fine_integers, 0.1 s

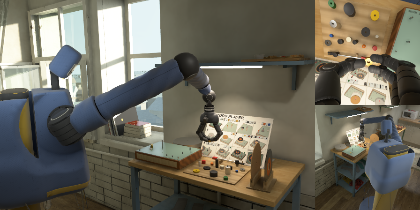R 875 -130 148, 1 -1 -100, -56 83 -1, 8, tips 0 -16 159, 15 16 161, -15 13 160. Base. Camera -71 -1486 623, 41 90 -15, 91 -42 -3
87536,-13008,14829,-9192,29992,-125,766,0,-1591,15853,1517,1568,16105,-1517,1284,15967,0,0,0

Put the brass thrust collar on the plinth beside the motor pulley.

83802,-7483,14798,-9869,29856,-29,0,0,-1094,15607,1517,778,15697,-1517,1146,15908,-1,-2,1
